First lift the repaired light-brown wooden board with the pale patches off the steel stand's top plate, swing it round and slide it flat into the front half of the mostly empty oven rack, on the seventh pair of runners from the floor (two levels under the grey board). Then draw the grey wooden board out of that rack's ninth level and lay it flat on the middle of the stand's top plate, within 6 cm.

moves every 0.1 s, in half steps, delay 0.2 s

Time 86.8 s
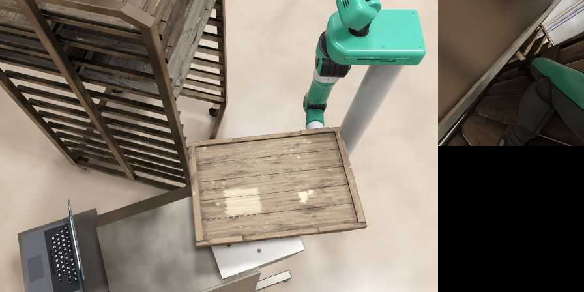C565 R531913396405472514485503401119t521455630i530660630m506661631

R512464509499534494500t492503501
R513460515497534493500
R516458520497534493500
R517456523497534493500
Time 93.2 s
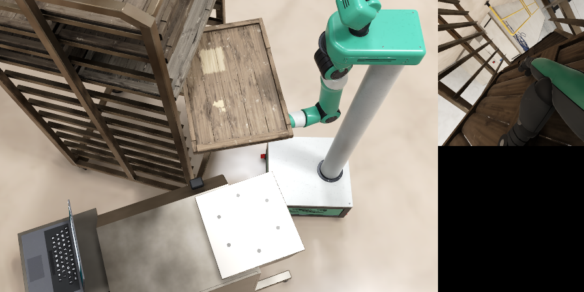C565 R496920536506473596400505508119t521456630i530660630m506660631

R500498537t492501500
R501498537494502501500
R501496537494504501500
R502496535m494498501
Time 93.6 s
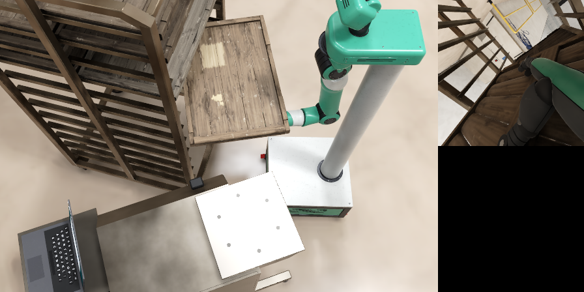C565 R495921544508473596401505510119t521455630i530660630m506660631

R504496536494504501500
R504496536
R502496535494504499500t492502501
R502496533
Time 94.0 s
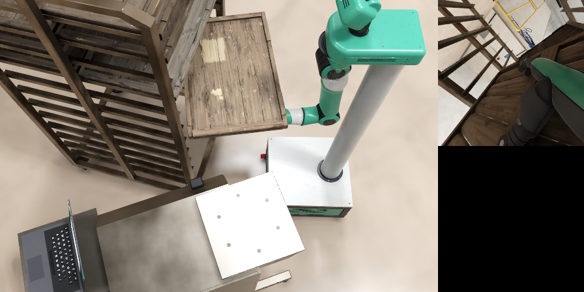C565 R496923552512473596401505513119t521455630i530660630m506660632

R501496531496504501500
R502494527
R500492516t492502500
R501492504494500499500
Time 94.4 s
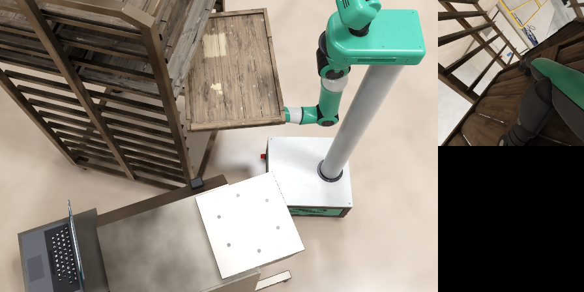C565 R496923559514473595401505516119t522455630i530660630m506660632

hold
Rm493498501
hold
R502494500
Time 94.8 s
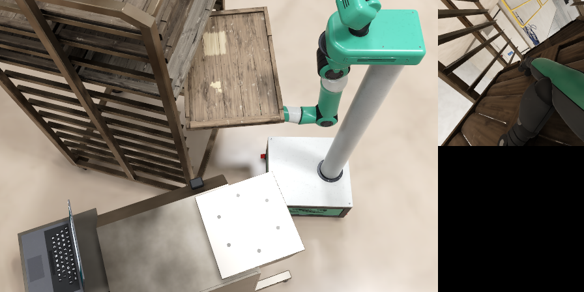C565 R496923560514473595401505516119t521456630i530660630m506660631

R507494497
R512492495495504503500t493501500
R516492500495508503500
R521492507494512501500
R525492508494512501500
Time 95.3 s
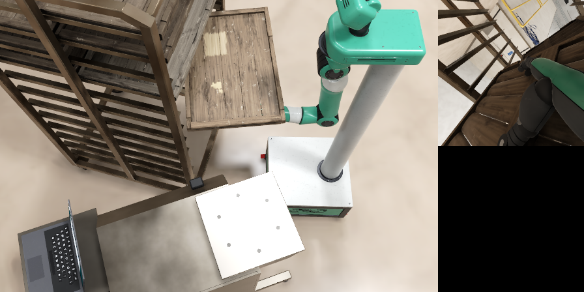C565 R498923559516472595402504518119t521456630i530660630m506661631

R526492504494512501500
R523494499494512501500
R517494496494510501500t492501500
R514494495494510501500
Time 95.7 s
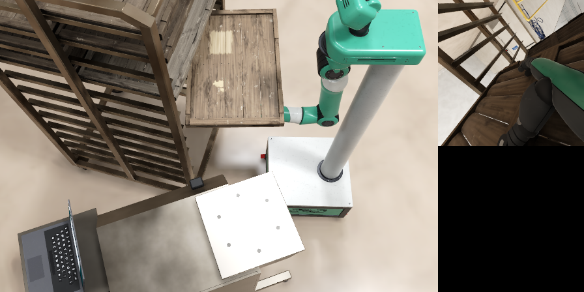C565 R503923560524473593403505526119t521456630i530660630m506660632

R512492495496510501500
R508492492496510501500
R502492490493510503500m494498500
R496494489493512503500
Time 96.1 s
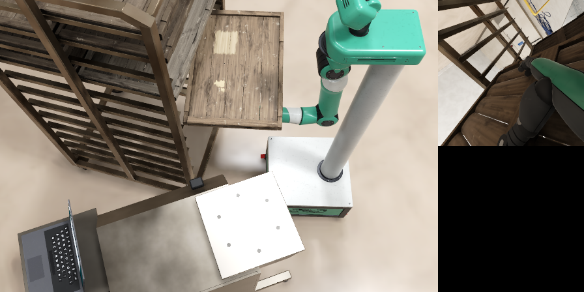C565 R507923559530472591406504532119t522455630i530660630m505660632

R490494489494512501500
R484492490494512501500
R478492491493512503500
R471492493493510503500
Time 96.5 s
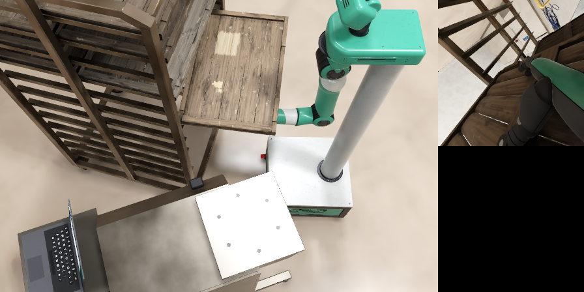C565 R506923556537473589408504539119t522455630i530660630m506660631

R464492498494508501500m494499501
R458492502493508503500
R458492504493506503500
R466492506
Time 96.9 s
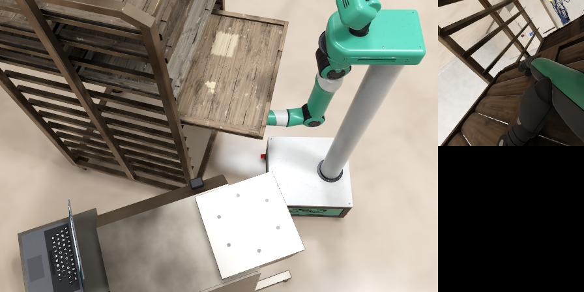C565 R499923554545472585412505547119t522455630i530660630m506660631

R470492507t491501500
R471492510493498503500m495498501
R467494511
R453496516
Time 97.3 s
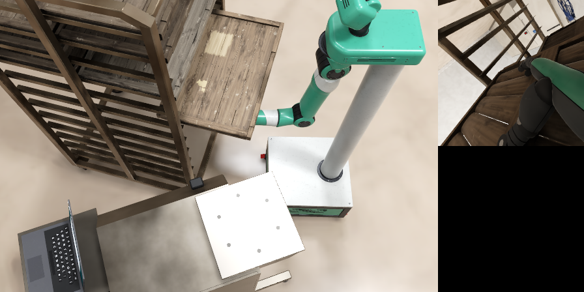C565 R490923555547472584413504550119t522455630i530660630m506660631

R438496518
R434496519m494499501
R434496519
R435496522t491502500m494499501
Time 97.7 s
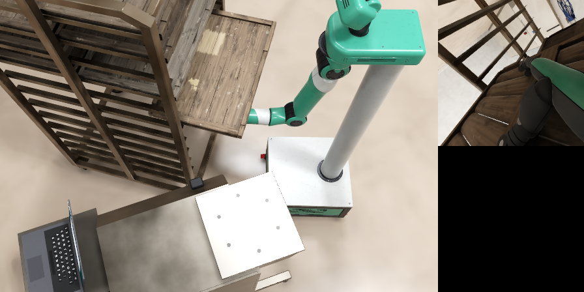C565 R481924558547472584414504550119t522455630i530660630m506660631

R435496522m494499501
R433496521
R438498518m494499501
R449504517491498504500
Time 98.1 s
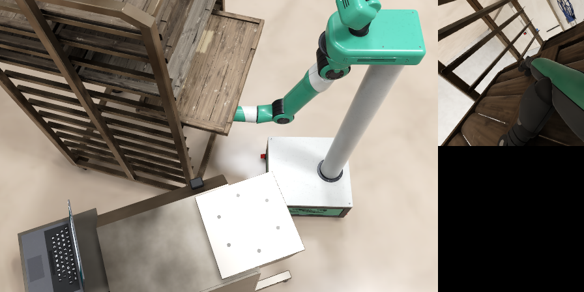C565 R466925562547471583414504551119t521455630i530660630m506660632

R462506514t493502500
Rm494498501
R498492501
Rt493501500m494497501
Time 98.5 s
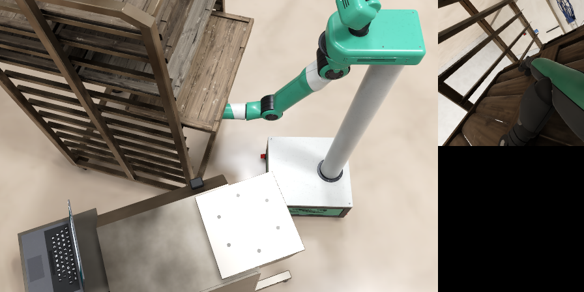C565 R453927566548472583414504551119t520456630i530660630m506661631

Rt494501500
R502494499t494500500m494497501
R503500497493498504500m493497501
R505506495t494501500
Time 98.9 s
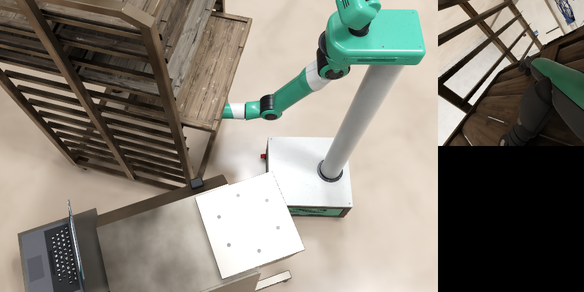C565 R454927566547473584413504550119t520456630i530660630m506661631

R503514497
R502520500
R501524502
R501524502497500503500
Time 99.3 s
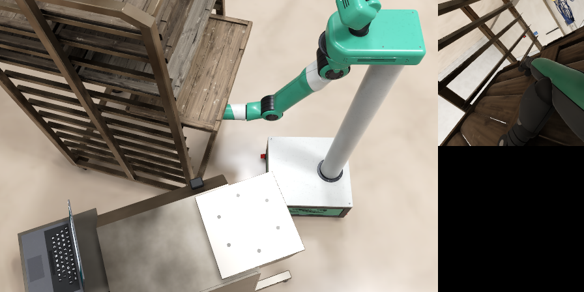C565 R454931565546474585413505549119t521455630i530660630m506660631

R502524500501500502500
R502528500506500499500t497501500
R502530500514498495500t502500500
R504534501518498492500t505499500m496497502
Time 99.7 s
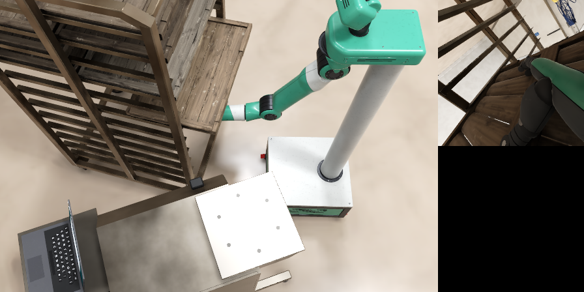C565 R454937565546472584413506550119t515456630i530660630m505661631

R503536503523500489500t506499500
R515532497521498491500m505501500
R545524482509496496500m506502499
R571516469500494500500
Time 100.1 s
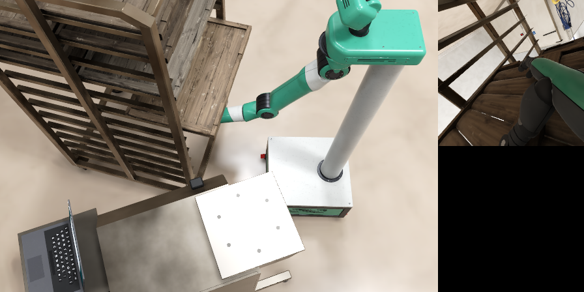C565 R454942565544458579414504550119t519456630i530660630m499658633

R578510467500492502500
R578508467499492504500
R578508467499494504500
R576508465501494502500
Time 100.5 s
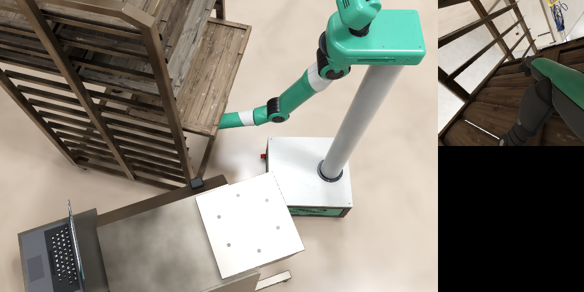C565 R468945559540456580411502545119t521456630i530660630m505660632

R576508465501494502500
R576508467501494502500
R576508467501494504500
R564506472
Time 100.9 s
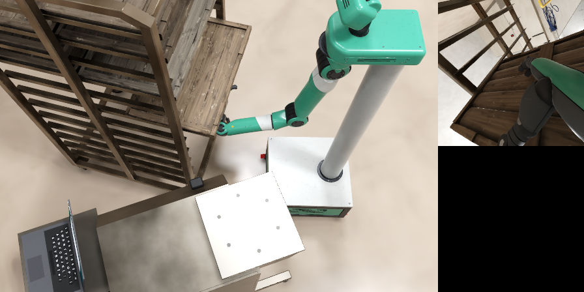C565 R485946551536457583408500540119t521456630i530660630m505660632

R534504485
R509502498500500500500
hold
hold
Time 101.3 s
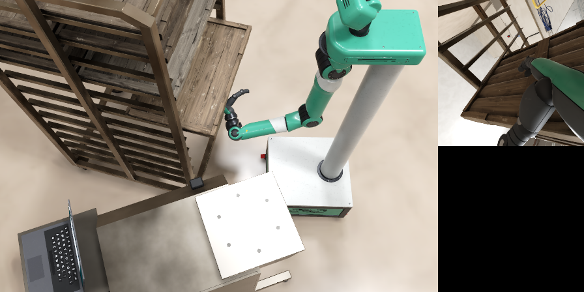C565 R496947547534458584407499537119t521456630i530660630m505660632

R492488500
R487474503
R491468502
R498466501
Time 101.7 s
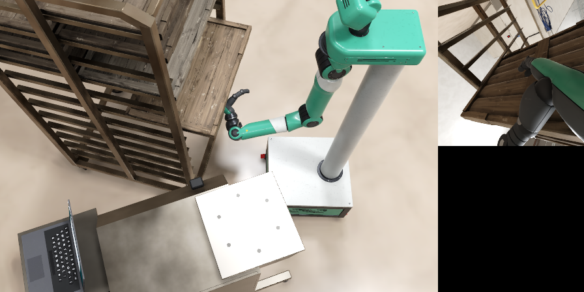C565 R495945547534458584407499537119t521456630i530660630m505660632

R500468500
R498470501
R482476506m496500500
R464486512m495500501
